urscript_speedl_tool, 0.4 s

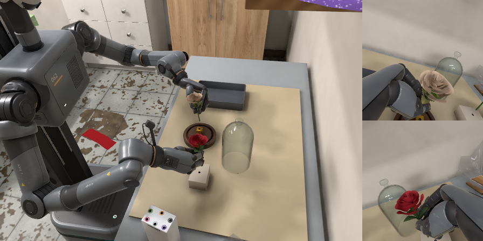R -4 718 589, 50 58 64, 79 0 -62, 0, tips 16 39 123, 24 54 124, 6 51 125, -13 41 58. L 8 725 807, 2 57 -82, -100 0 -3, 0, tips 16 -35 124, 23 -47 124, 6 -51 124, -13 -42 57. Base. Camera 869, -5 69 72, 100 8 0

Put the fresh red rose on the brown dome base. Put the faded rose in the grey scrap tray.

speedl(in_tool([0.097, -0.109, 0.135, 0.29, 0.02, -0.21]), a=5) # right
rq_move(255) # right
set_thumb([0.000, 0.000, 0.000]) # right
set_index([0.000, 0.000, 0.000]) # right
set_middle([0.000, 0.000, 0.000]) # right
set_ring([0.000, 0.000, 0.000]) # right
speedl(in_tool([-0.092, 0.000, -0.122, 0.00, 0.00, 0.00]), a=5) # left
rq_move(254) # left
set_thumb([0.000, 0.000, 0.000]) # left
set_index([0.000, 0.000, 0.000]) # left
set_middle([0.000, 0.000, 0.000]) # left
set_ring([-0.001, -0.004, -0.004]) # left
set_base([0.000, 0.000, 0.000])
